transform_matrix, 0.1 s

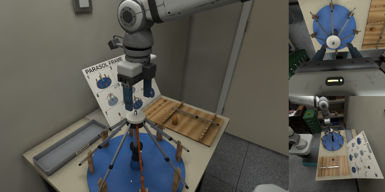R 511 83 270, 1 -1 -100, 12 -99 2, 76. Base. Camera 208 404 537, 57 -65 -50, -75 -66 1
matrix: 0.993 0.117 0.008 0.511 0.117 -0.993 -0.015 0.083 0.006 0.016 -1.000 0.270; gripper: 0.076
base: 0.000 0.000 0.000

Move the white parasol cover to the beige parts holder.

matrix: 0.994 0.109 0.008 0.510 0.109 -0.994 -0.006 0.096 0.008 0.007 -1.000 0.246
